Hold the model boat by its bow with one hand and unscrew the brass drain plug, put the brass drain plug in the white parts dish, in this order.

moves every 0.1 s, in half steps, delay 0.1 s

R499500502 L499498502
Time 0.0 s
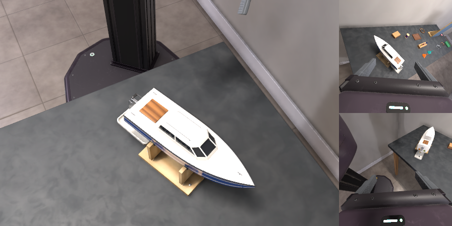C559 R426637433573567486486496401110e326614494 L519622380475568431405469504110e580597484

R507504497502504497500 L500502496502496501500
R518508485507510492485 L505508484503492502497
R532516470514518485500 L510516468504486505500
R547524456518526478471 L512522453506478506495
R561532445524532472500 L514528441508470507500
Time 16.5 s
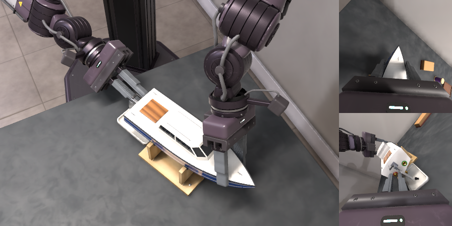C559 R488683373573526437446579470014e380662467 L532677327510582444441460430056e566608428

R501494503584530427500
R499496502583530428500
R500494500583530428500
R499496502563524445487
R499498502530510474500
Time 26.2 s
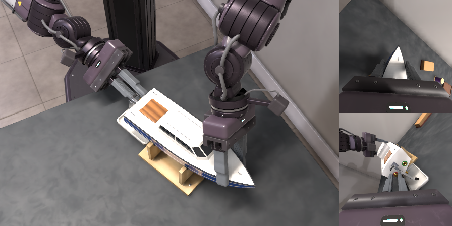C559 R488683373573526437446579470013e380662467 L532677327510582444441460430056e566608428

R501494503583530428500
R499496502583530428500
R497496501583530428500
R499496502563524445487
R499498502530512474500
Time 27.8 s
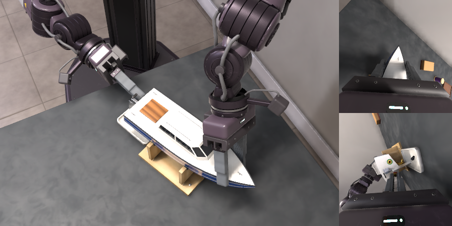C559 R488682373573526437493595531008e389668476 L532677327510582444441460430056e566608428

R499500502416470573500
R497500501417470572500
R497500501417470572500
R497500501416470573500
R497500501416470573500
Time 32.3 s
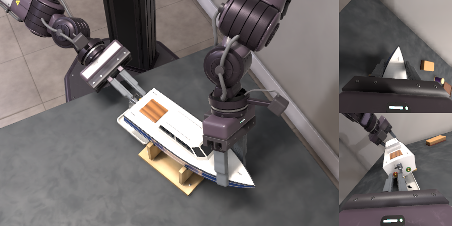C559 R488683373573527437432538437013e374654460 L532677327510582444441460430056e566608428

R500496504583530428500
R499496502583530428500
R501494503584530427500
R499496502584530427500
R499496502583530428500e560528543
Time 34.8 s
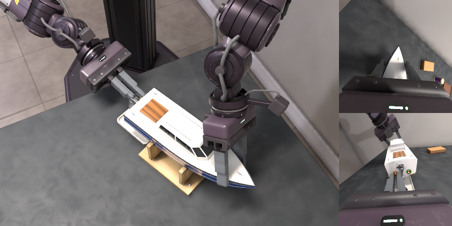C559 R487683373573526437434503425008e373651457 L532677327510582444441460430056e566608428

hold
hold
R501498503500500500510
R501498503500500500505
hold
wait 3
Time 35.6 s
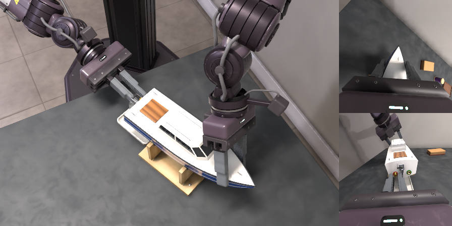C559 R487683373573527437434503425013e373651457 L532677327510582444441460430056e566608428

R498498503519508484500
R500498504554520453500
R501498505575528433500
R501498505581530427500
R501496503583530428500
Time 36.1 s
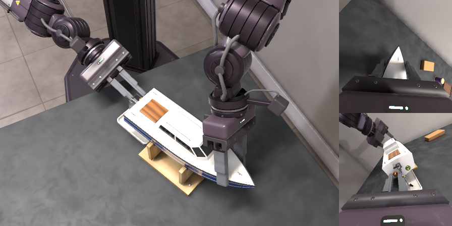C559 R488683373573526437433547442013e375657462 L532677327510582444441460430056e566608428

R501496503583530428500
R501494503584530427500e550538544
R499494502584530427500
R499496502583530428500
R499496502583530428500
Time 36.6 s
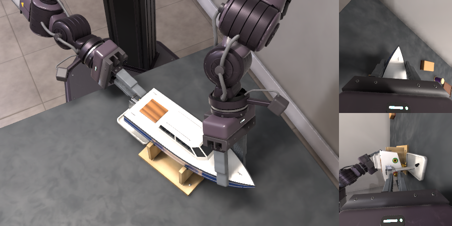C559 R488682373573526437484596521013e387667475 L532677327510582444441460430056e566608428

R499496502563524445487
R499496502530512474500
hold
hold
hold
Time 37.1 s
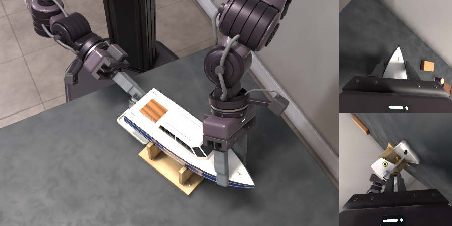C559 R488682373573526437526575561008e396671481 L532677327510582444441460430056e566608428

hold
R499500502480492518500
R498500503446480547500
R498502503425472567500
R498502503417470572500e451474457
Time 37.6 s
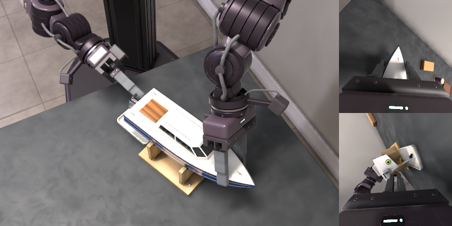C559 R488682373573526437500592539008e392669478 L532677327510582444441460430056e566608428

R499500502417470572500
R497500501417470572500
R497500501416470573500
R497500501416470573500
R497498501417470572500
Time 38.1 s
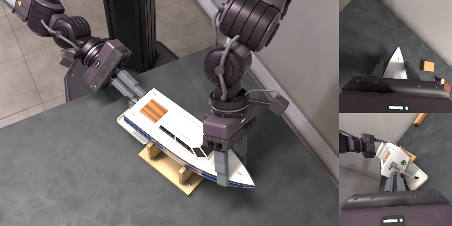C559 R488683373573527437439567457008e378661466 L532677327510582444441460430056e566608428

R497498501417470572500
R497498501437476555510
R497498501470488526505
R499498502
hold
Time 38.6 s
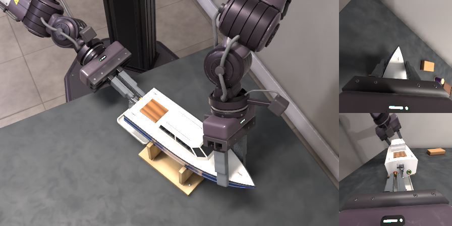C559 R487683373573527437434503425014e373650456 L532677327510582444441460430056e566608428

hold
hold
R500500504517508482500
R501498505551520454500
R502496504575526433500
R502496504584530427500
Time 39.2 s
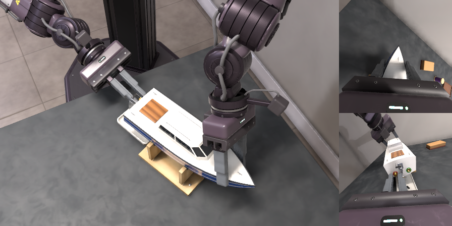C559 R487683373573526437431528433013e374654460 L532677327510582444441460430056e566608428

R500496504584530427500
R500496504583530428500e543542545
R501496503583530428500
R499494502583530428500
R499494502583530428500
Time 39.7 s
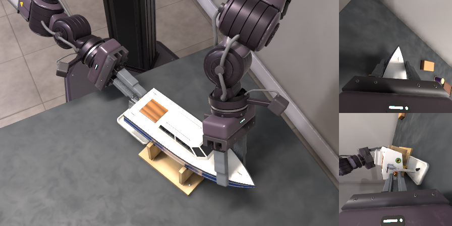C559 R488683373573526437469595504013e384666472 L532677327510582444441460430056e566608428

R500494500583530428500
R500498500563524445488
R499498502530510474500
hold
R497498501500500500500
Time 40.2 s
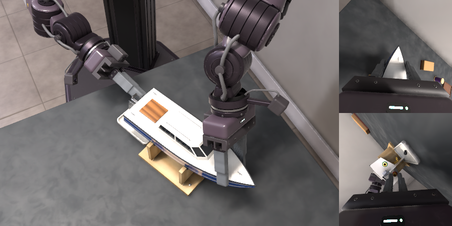C559 R488682373573526437525576561013e396671481 L532677327510582444441460430056e566608428

hold
hold
R498498503481494516500
R500500504446482547500
R498500503423472566500e453478462
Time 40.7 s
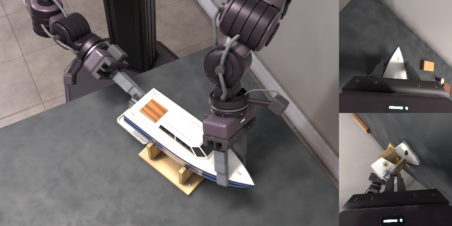C559 R488682373573527437515584552008e392670478 L532677327510582444441460430056e566608428

R498500503417468572500
R498500503416470573500
R498500503416470573500
R496500502417470572500
R497500501416470571500
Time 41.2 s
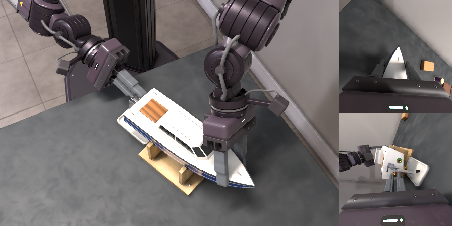C559 R488683373573527437447580473008e378660466 L532677327510582444441460430056e566608428

R497500501417470572500
R497500501416470573500
R497498501436476557510
R497498501470488526506
hold
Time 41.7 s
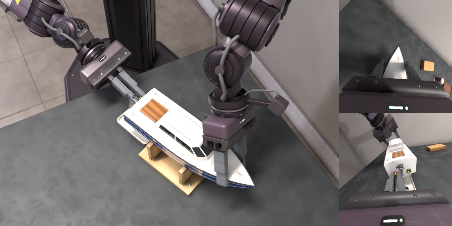C559 R487683373573526437433507426008e373651457 L532677327510582444441460430056e566608428

hold
hold
hold
R500498504519508484500
R501498505554520453500
